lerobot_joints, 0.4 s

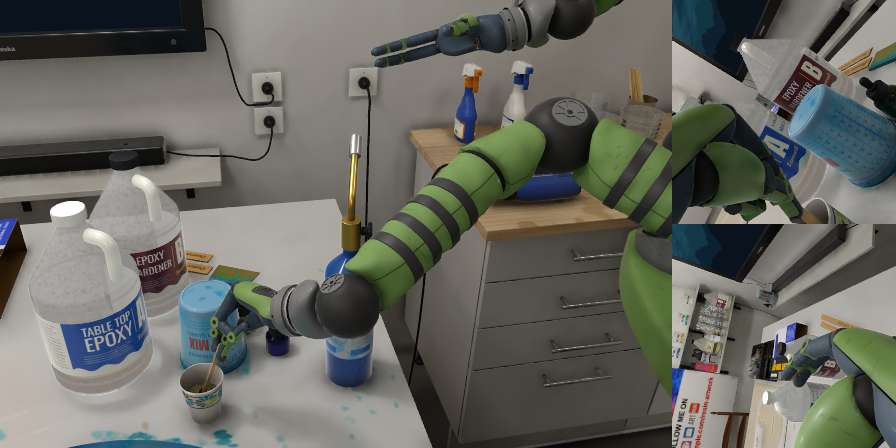R joints -24 -3 5 130 52 -28 49, 587 -55 503, 69 73 1, 66 -62 -43, 118, tips 15 -28 141, 23 110 144, 6 110 144. L joints -41 82 -82 92 -40 -63 48, 835 187 119, 55 6 -83, -63 68 -37, 0, tips 17 -42 145, 15 -54 144, 7 -33 71. Torso joints 533. Camera 609 837 722, 8 -86 -50, -100 -10 0
{"right_j1.pos": -24.3, "right_j2.pos": -2.7, "right_j3.pos": 5.5, "right_j4.pos": 130.1, "right_j5.pos": 52.3, "right_j6.pos": -28.2, "right_j7.pos": 49.5, "right_grip.pos": 100, "right_thumb_x.pos": 15.1, "right_thumb_y.pos": -27.7, "right_thumb_z.pos": 140.8, "right_index_x.pos": 23.2, "right_index_y.pos": 110.2, "right_index_z.pos": 143.8, "right_middle_x.pos": 6.2, "right_middle_y.pos": 110.4, "right_middle_z.pos": 143.8, "left_j1.pos": -41.2, "left_j2.pos": 82.1, "left_j3.pos": -81.6, "left_j4.pos": 92.3, "left_j5.pos": -39.7, "left_j6.pos": -62.7, "left_j7.pos": 48.3, "left_grip.pos": 0, "left_thumb_x.pos": 16.7, "left_thumb_y.pos": -41.7, "left_thumb_z.pos": 144.9, "left_index_x.pos": 15.1, "left_index_y.pos": -54.5, "left_index_z.pos": 143.9, "left_middle_x.pos": 6.8, "left_middle_y.pos": -33.2, "left_middle_z.pos": 70.8, "t1.pos": 532.8}

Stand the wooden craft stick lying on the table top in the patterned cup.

{"right_j1.pos": -24.3, "right_j2.pos": -2.6, "right_j3.pos": 5.5, "right_j4.pos": 130.2, "right_j5.pos": 52.1, "right_j6.pos": -28.2, "right_j7.pos": 49.6, "right_grip.pos": 100, "right_thumb_x.pos": 15.1, "right_thumb_y.pos": -27.7, "right_thumb_z.pos": 140.8, "right_index_x.pos": 23.2, "right_index_y.pos": 110.2, "right_index_z.pos": 143.8, "right_middle_x.pos": 6.2, "right_middle_y.pos": 110.4, "right_middle_z.pos": 143.8, "left_j1.pos": -40.2, "left_j2.pos": 83.5, "left_j3.pos": -80.6, "left_j4.pos": 91.8, "left_j5.pos": -38.0, "left_j6.pos": -62.7, "left_j7.pos": 47.1, "left_grip.pos": 0, "left_thumb_x.pos": 15.8, "left_thumb_y.pos": -48.9, "left_thumb_z.pos": 144.0, "left_index_x.pos": 16.3, "left_index_y.pos": -43.6, "left_index_z.pos": 139.8, "left_middle_x.pos": 6.9, "left_middle_y.pos": -33.6, "left_middle_z.pos": 68.8, "t1.pos": 533.3}
